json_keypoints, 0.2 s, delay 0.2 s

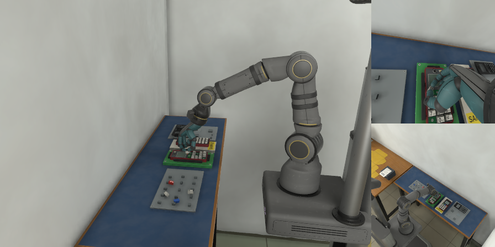R 456 8 44, -12 42 -90, 76 -54 -36, 3, tips 14 26 91, 16 48 92, 6 36 58. Base. Camera 277 1026 538, 17 -92 -35, -98 -18 0
{"arm": {"points": [470.7, -43.0, 152.2, 447.3, 13.9, 48.6, 465.2, 1.3, 40.2], "thumb": [14.5, 26.3, 90.6], "index": [15.7, 48.5, 92.0], "middle": [5.8, 36.2, 58.0]}, "base": [0.0, 0.0, 0.000]}

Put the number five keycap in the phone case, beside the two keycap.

{"arm": {"points": [399.6, -40.6, 154.9, 426.6, -6.3, 42.7, 429.7, -25.8, 39.3], "thumb": [15.1, 30.0, 89.2], "index": [16.1, 45.4, 90.6], "middle": [5.7, 36.2, 58.6]}}
